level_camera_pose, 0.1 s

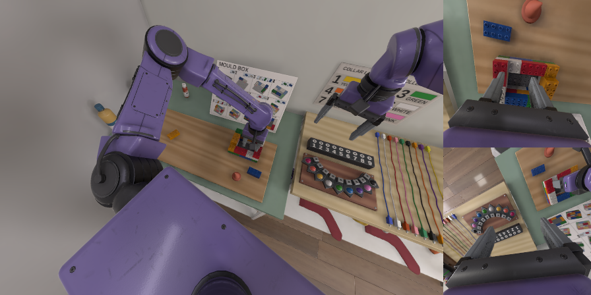R 344 349 283, 0 100 0, -79 0 62, 94. L 138 595 366, 0 100 0, -90 0 44, 52. Base. Head 38 59. Camera 704, 0 86 51, 100 0 0
R586587321500600500421500562094 L535649341500600500410500544052 B500500500 E500500

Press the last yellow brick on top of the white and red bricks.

L517649347500600500414499550056
